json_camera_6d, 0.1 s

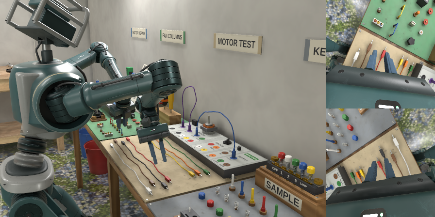R -11 182 1177, 25 96 -15, -97 23 -11, 22. L -195 77 1568, -12 75 64, 79 -31 52, 22. Base. Camera 572, -1 -96 -26
{"right": {"position": [-0.011, 0.182, 1.177], "rotation": [0.068, -0.170, -0.983, -0.966, 0.234, -0.107], "gripper": 0.022}, "left": {"position": [-0.195, 0.077, 1.568], "rotation": [-0.595, -0.576, 0.560, 0.794, -0.315, 0.520], "gripper": 0.022}, "base": [0.000, 0.000, 0.000]}

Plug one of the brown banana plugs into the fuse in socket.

{"right": {"position": [-0.030, 0.190, 1.172], "rotation": [0.162, -0.329, -0.930, -0.952, 0.197, -0.235], "gripper": 0.022}, "left": {"position": [-0.214, 0.085, 1.565], "rotation": [-0.476, -0.709, 0.520, 0.854, -0.232, 0.465], "gripper": 0.022}, "base": [0.000, 0.000, 0.000]}
